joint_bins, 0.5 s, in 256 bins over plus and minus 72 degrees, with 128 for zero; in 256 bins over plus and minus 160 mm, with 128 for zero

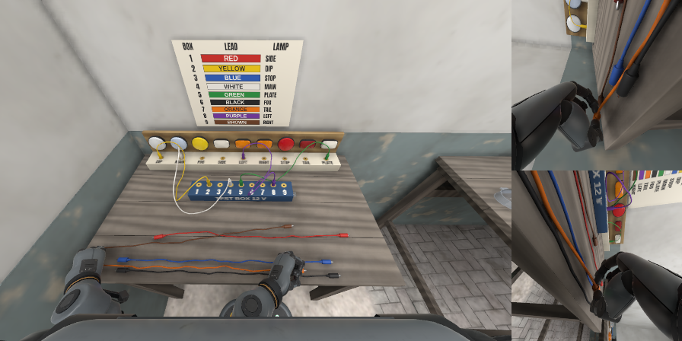R joints -30 14 -63 109 -81 -99 51, 246 -133 24, 2 -74 -67, 97 -15 19, 0, tips 16 35 107, 25 58 109, 6 44 67, -13 40 60. L joints -52 13 8 118 -53 -30 36, 261 533 23, 2 74 -67, -97 -15 -19, 0, tips 16 -35 107, 25 -59 109, 6 -44 67, -13 -40 60. Torso joints 738. Base. Head 0 49. Camera 128 0 630, 66 0 -75, 0 -100 0

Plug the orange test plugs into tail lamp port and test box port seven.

125 126 128 132 124 129 123 1 128 127 128 128 129 129 128 129 125 128 129 126 125 131 127 135 134 123 124 0 128 130 129 128 126 129 128 127 125 128 127 126 128 128 128 128 128 128
